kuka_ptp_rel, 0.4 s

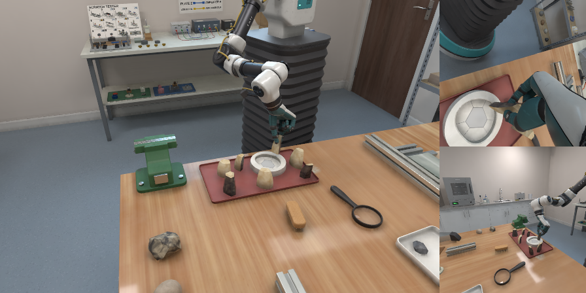R joints 6 40 95 65 -90 -105, 400 -394 98, 31 -18 -93, -22 94 -25, 3, tips 15 33 124, 16 57 125, 6 44 65, -10 41 57, -21 40 52. Torso joints 430. Base. Camera 1084 -1055 660, -72 44 -54, 52 85 -2

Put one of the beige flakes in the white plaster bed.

PTP_REL {A1 -1.85, A2 6.32, A3 -2.91, A4 3.74, A5 8.53, A6 9.84}
GRIP(0.3)
SET_middle({middle_x 0.1, middle_y 0.6, middle_z -1.0})
SET_ring({ring_x -0.1, ring_y 2.0, ring_z -1.7})
SET_little({little_x -0.7, little_y 1.1, little_z -1.0})
